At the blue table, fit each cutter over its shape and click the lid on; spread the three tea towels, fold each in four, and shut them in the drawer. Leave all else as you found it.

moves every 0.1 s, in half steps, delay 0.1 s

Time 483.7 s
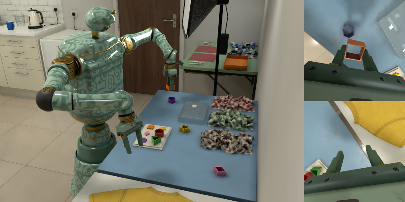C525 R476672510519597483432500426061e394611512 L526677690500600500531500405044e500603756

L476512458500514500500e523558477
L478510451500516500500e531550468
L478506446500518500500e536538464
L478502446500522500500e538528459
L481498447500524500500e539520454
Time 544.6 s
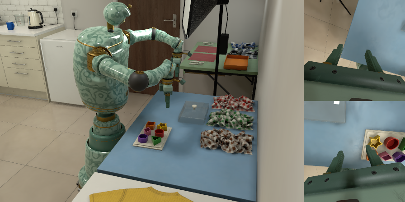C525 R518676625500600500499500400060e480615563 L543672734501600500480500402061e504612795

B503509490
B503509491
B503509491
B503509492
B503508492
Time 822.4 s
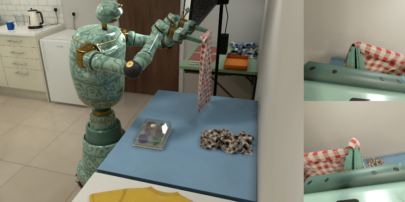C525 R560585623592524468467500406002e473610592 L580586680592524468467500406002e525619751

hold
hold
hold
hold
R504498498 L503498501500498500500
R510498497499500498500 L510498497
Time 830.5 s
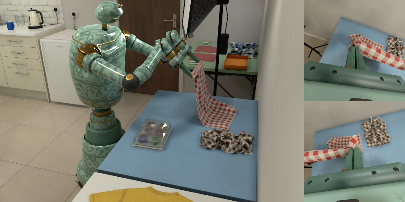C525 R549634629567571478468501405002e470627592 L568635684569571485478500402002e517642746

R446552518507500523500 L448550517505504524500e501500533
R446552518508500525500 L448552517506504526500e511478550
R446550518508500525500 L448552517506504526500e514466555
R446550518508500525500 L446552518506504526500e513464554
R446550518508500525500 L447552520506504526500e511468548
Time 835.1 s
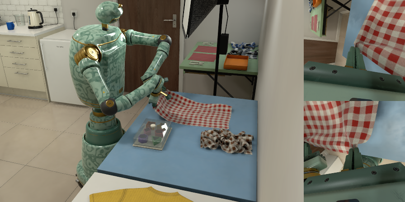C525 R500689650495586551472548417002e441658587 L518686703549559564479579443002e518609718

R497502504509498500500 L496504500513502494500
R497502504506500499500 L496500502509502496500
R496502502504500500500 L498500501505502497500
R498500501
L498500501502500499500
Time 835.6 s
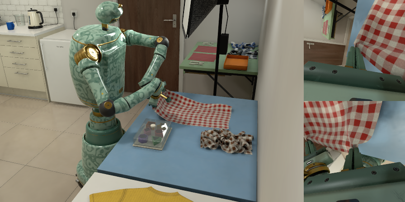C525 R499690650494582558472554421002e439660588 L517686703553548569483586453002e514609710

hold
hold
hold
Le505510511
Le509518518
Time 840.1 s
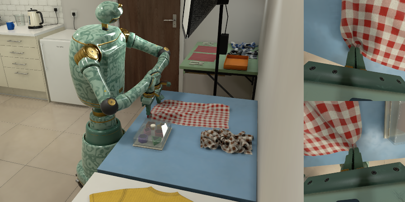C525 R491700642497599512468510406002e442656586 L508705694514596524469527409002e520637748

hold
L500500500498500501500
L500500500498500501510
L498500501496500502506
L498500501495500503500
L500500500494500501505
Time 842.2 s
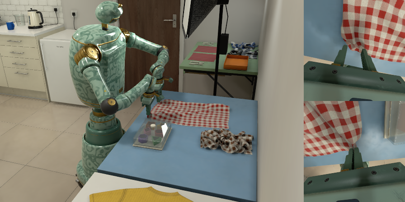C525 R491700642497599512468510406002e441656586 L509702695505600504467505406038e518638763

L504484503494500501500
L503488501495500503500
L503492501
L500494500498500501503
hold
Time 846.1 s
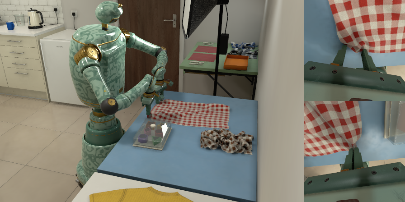C525 R491700642497599512468510406002e442656586 L509707698500600500440500420041e515642769

hold
L500502500500500500497
hold
hold
hold
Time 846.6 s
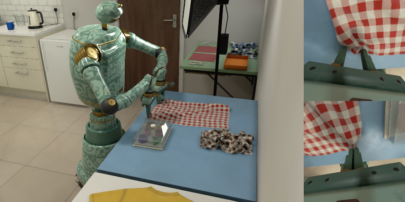C525 R491700642497599512468510406002e442656586 L510707697500600500440500420038e515642768

hold
L500502500
L500504500
L498506501
hold
L498506501502500499495
L496506502
L494506501500500500495
L492506502
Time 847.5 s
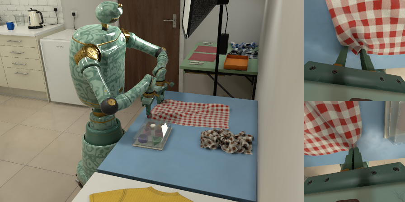C525 R491700642497599512468510406002e441656586 L510707697501600500440500420028e515642768

L490506503501500502495
L490508503
L493506504502500499495
L490506503
L490508503501500502495
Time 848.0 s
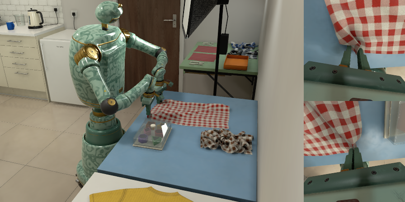C525 R491700642497599512468510406002e441656586 L509707697501600500440500420018e515642768

L490508503
L491506504501500502496
L491506504
L493506504
hold
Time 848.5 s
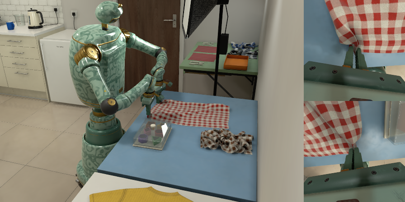C525 R491700642497599512468510406002e441656586 L507707697500600499440500420008e515642769

hold
hold
L496506502503500501495
L496504502
hold
hold
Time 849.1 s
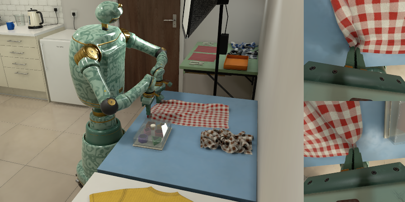C525 R491700642497599512468510406002e442656586 L507707697500600500440500420003e515642768

hold
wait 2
R503492501497500499500 L501496502
R509482500496500497500e513496503 L505484502500496500500
R515468499495500498500e526484503 L513466500500492500500
R522454500490500498500e541468502 L521450501500490500500
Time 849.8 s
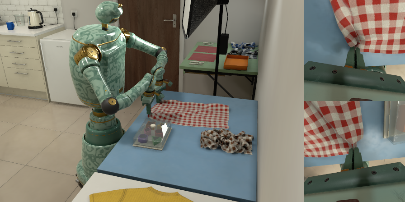C525 R492698642498599511468509406002e443656586 L508706697500600500441500419003e516641768

R530442498487500495500 L527438500500486500500
R537436497484502495500 L531430500500484500500
R542436495488502488500 L535428498499484498500
R546436493491500482500 L538430497496484493500
R548436489491500478500e523470502 L545432491495486485500
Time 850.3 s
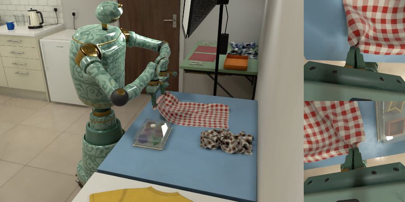C525 R501683642503600499467500406002e456643586 L516689697501600500452500412003e520630769

R550438489490500476500 L550434489492486479500
R552440488491500473500 L552436488490486476500
R552438488491500473500 L554438487489486474500
R552436488492500475500 L554436487489486474500
R552438488492500475500e517482507 L554436487490488476500
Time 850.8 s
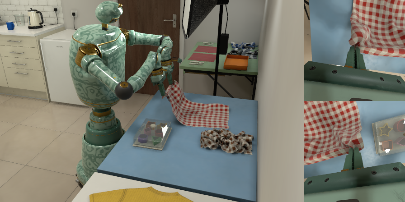C525 R515665638526596491467500406002e462635586 L530671694520598493464501407003e522619770

R551438486492500475500e515488508 L554434487492490475500
R550438484491500478500e513486509 L553434485492490475500
R549436482491500478500 L552434483492492475500
R550436484493500477500 L552434483495496476500e505482487
R548438485493500477500 L552434483495498476500
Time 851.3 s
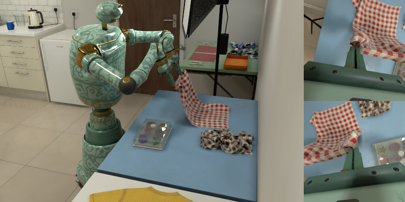C525 R529648634546587484467500406002e466629589 L545653690543590488474500404003e524611768

R549438482491500478500 L552434483495496476500
R550434484492500475500 L550432484494496474500
R548434485492500475500 L549432482494496474500
R549438482493500477500 L551434481493496477500
R552440483494500479500 L554434482493496477500
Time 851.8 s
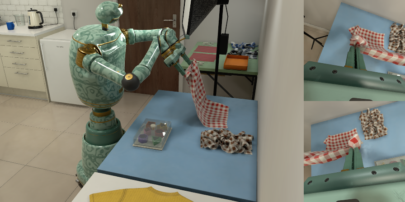C525 R543631629563574478467500406002e470626592 L559635685562577486477501403003e525606763

R554442482492500479500 L554436482495498476500
R554442482492500479500 L556438481496498478500
R554444482494500479500 L556440479496496478500
R556444481494500479500 L556440479496496478500
R556444481494500479500 L557440480496498478500
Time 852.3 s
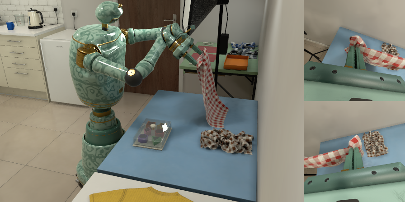C525 R558615624576559473467500406002e474621595 L575618679577562485480501402003e525602757

R556444483495498480500 L557440480496498478500
R556444483493498481500 L557442480496498478500
R556446481492500479500 L558442478496498478500
R559452480494500479500 L561446479496496478500
R562454481494500479500 L563450478496496478500
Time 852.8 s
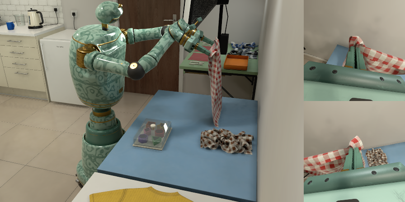C525 R574600619585543470467500406002e477614599 L591602674588545485483501402003e525599748

R564458480494500479500 L564456477496498478500
R565460479495498480500 L566458476497498477500e491480455
R565460479495498480500 L568458475498498479500
R564460480495500480500 L566458476496498479500
R554468482494500483500 L555466480496498482500
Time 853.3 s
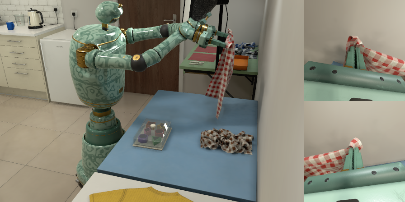C525 R592588612592525469467500405002e481605606 L610590667596526487486501401003e523594735

R541474488496500487500 L541474484497498486500
R525482492497500490500 L526480489499500489500
R513488496499500494500 L514488493499500494500
R505494497 L505494497
R502498499
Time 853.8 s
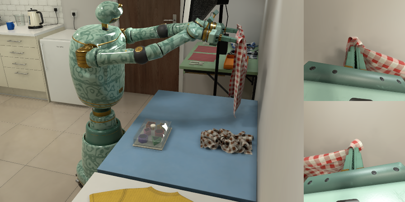C525 R602582609594514468467500405002e483599615 L621584663598515488488500401003e518592721

hold
hold
hold
hold
hold
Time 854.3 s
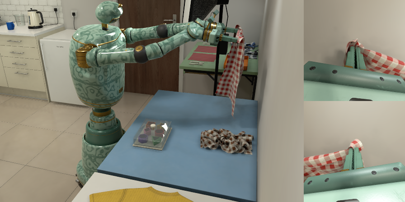C525 R603582609594514468467500405002e483598615 L621584663598514488488500401003e518592721

hold
hold
hold
hold
hold
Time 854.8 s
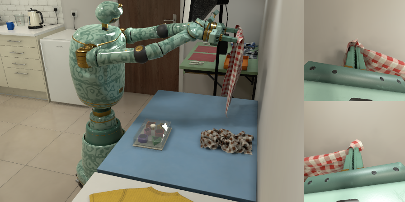C525 R603582609594514468467500405002e483598615 L621584663598515488488500401003e518592721

hold
hold
hold
hold
hold
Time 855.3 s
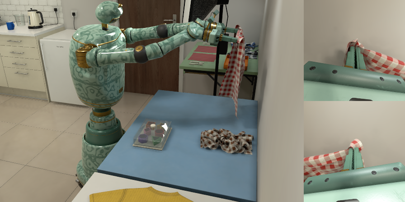C525 R603582609594514468467500405002e483598615 L621584663598515488488500401003e518592721

hold
hold
hold
hold
hold
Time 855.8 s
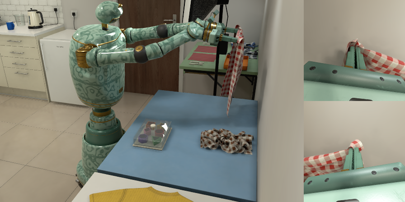C525 R603582609594514468467500405002e483598615 L621584663598515488488500401003e518592721

hold
hold
hold
hold
hold
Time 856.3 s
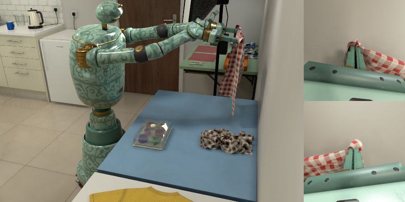C525 R603582609594514468467500405002e483598615 L621584663598515488488500401003e518592721

hold
hold
hold
hold
hold
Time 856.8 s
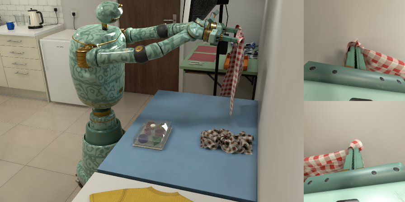C525 R603582609594514468467500405002e483598615 L621584663598515488488500401003e518592721

hold
hold
hold
hold
hold
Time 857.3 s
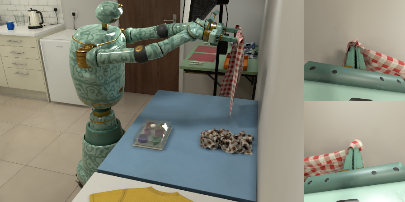C525 R603582609594514468467500405002e483598615 L621584663598515488488500401003e518592721

hold
hold
hold
hold
hold
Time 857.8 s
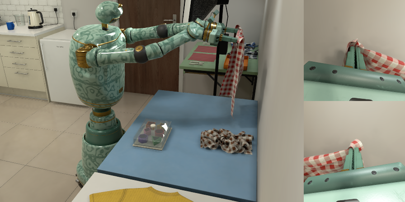C525 R603582609594514468467500405002e483598615 L621584663598515488488500401003e518592721

hold
hold
hold
hold
hold
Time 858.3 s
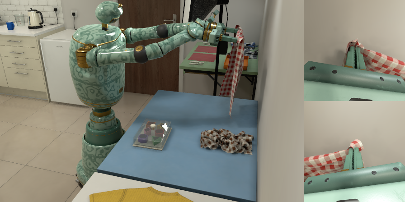C525 R603582609594514468467500405002e483598615 L621584663598515488488500401003e518592721

hold
hold
hold
hold
R500498504 L500498504
R500500509 L503500510499496498500
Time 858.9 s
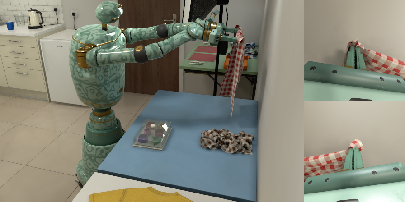C525 R603582609594514468467500405002e483598615 L621584663598515488488500401003e518592721

R502502517499498498500 L504502518499494498500
R504504522500496500500 L504502522500492500500
R507504528500494500500 L508502530500488500500
R507504532500494500500 L510504533500486500500
R508506534498494501500 L510506533500488500500
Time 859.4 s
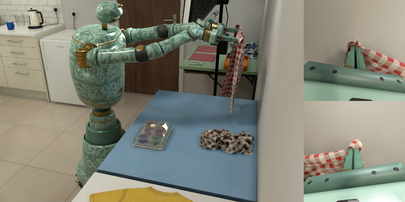C525 R604583613595514470470500405002e484598618 L623585668599514494494500400003e519592722

R507506532498494501500 L509504536500488500500
R508506534500494500500 L509504536499486498500
R507506532500494500500 L508504534499486498500
R506508530499494498500 L508506530500486500500
R505512524 L507508528500488500500
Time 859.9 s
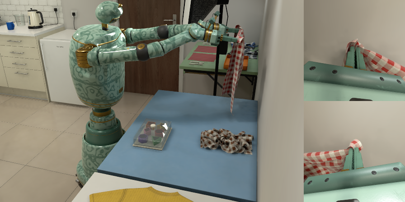C525 R607586623596514476476500403002e485598624 L626587678599514507507500400003e519593722

R504520516500498500500 L504516521502492499500
R500526509 L503524514
R499530503e499516485 L501530506
R497532499 L498532501e506514517
R494526496 L495528498
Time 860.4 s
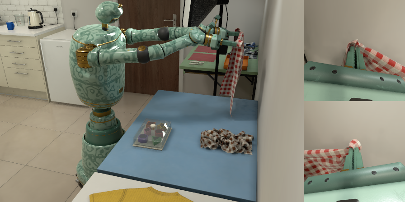C525 R608593626596513477477500403002e486601625 L627593682598513512512501401003e520597723

R490520489500502500500 L490522494498500501500
R484514481501504502500 L485516483
R480508474 L482508478
R477506471501504502500 L478504473501502502500
R478504473 L478504473
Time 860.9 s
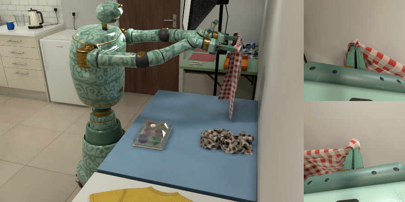C525 R605598622596515476475500403002e484607617 L624598678598514511511500401003e521599724

R477506476499504503500 L478506478499502503500
R475506477499506503500 L476508478499502503500
R472506480501506502500 L473506482499504503500
R470506484502506504500 L470506484499506503500
R470506484502504504500 L468506485500506504500
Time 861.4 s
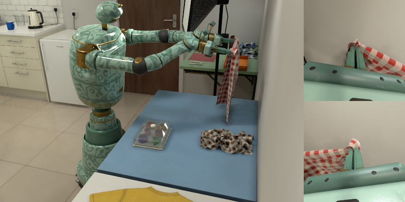C525 R598600616594517471471500404002e481611608 L618600672598517508508500400003e521601725

R471508486500504504500 L469508486500506504500e505502524
R474506488500504504500 L472508489500506504500
R479506490 L479504493499504503500
R486502494501502502500 L487502495499504503500
R491500496 L492502497
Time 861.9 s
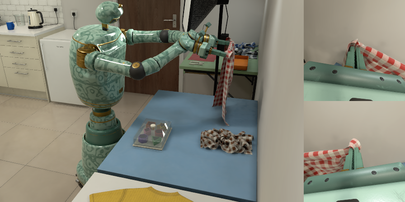C525 R591602612593520469468500405002e478616602 L611602668598520502502500400003e523602730

hold
R498500501
hold
hold
hold
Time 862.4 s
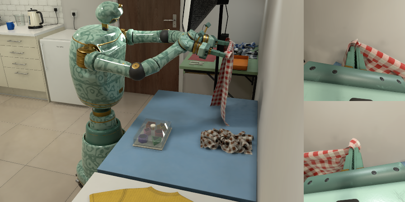C525 R591602612593521469468500405002e478616601 L610603668598521501501500400003e523602730

hold
hold
hold
hold
hold
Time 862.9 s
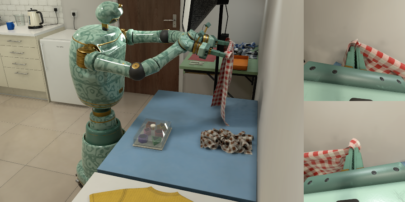C525 R591602612593521469468500405002e478616601 L610603668598521501501500400003e523602730

hold
hold
hold
R497498499500502500500
hold
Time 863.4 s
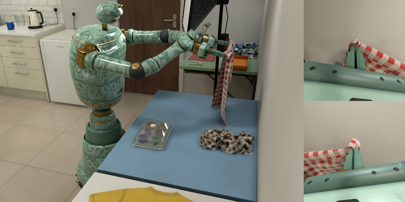C525 R591602612593521468468500405002e478616601 L610603668598521501501500400003e523602730

R498498501
hold
L498498501
hold
hold
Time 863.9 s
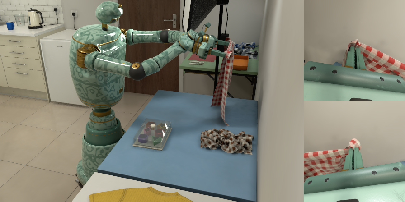C525 R591602612592521468467500406002e478616602 L610603668598521501502500400003e523602730

hold
R501496502 L501496502
R504492503 L504492504501498497500
R506486508499498498500 L509486509501496497500
R510482511499496498500 L512482514499496498500
R513480513499496498500 L515478517499496498500
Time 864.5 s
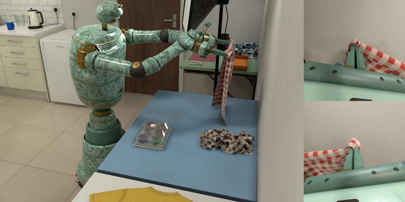C525 R592600613593520468468500405002e479615603 L611601669598520503503500400003e523602730

R517476516 L519476520501494497500
R517474516498498496500e510474520 L521476521501492497500
R517476516498496496500 L521480521500492496500
R517480516 L521486523500494496500
R518486518499498498500 L520494528501494497500
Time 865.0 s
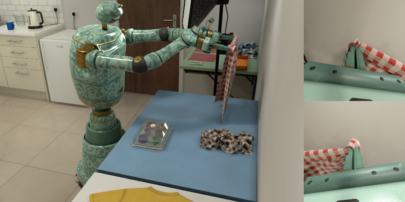C525 R597595617594518472471500404002e481609608 L617596674598517508508500400003e522599727

R518488522500498496500 L523500533501494497500
R518494522500498496500 L522502531501494497500
R518498522499498498500 L522502531501492497500
R518498522499498498500 L522504531
R518496522499498498500 L519510529499494498500
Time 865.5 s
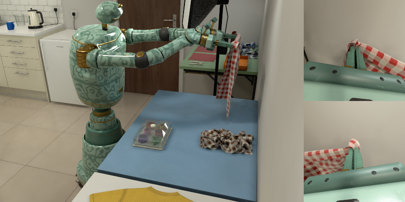C525 R602593624595516475474500403002e484606616 L623596680598515512513500401003e522599727

R520498522499498498500 L515518522
R516502514499498498500 L509526513
R510504506499500498500 L504530503502498499500
R501506488499502498500 L498526492
R494504474500504500500 L496518482500502500500
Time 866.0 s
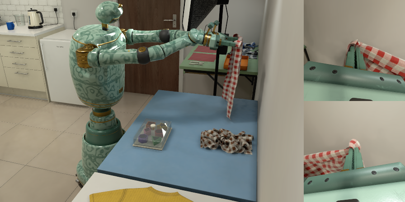C525 R607593629596514477477500403002e486602625 L626600685598514515515500401003e522601727

R491502464500504500500 L491512473500504500500
R490500462500504500500 L491506469500504500500
R489500465500506500500 L490504467
R490500462 L490502467500502500500
R490500462500506500500 L490502467500506500500
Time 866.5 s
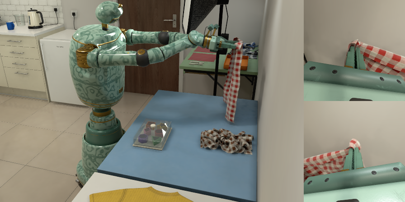C525 R606594621595514474473500404002e485605619 L625605677598514512512500401003e520603721

R489502465e493502472 L489500465500506500500
R490502467499504498500 L489502465500508500500
R488500463499504498500 L488500463500508500500
R489500465500504500500 L488502463500510500500
R491500469500504500500 L489500465500510500500
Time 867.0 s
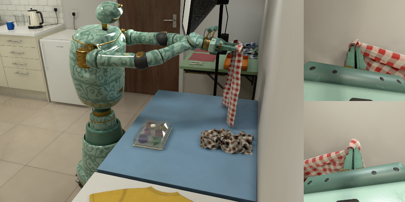C525 R603595612594514470470500405002e483606612 L622605667599514505505500400003e517603715

R491500473500504500500 L492500470500508500500
R492500479 L493500477500506500500
R496500487500502500500 L494500483
R498498492 L496500491500502500500
hold
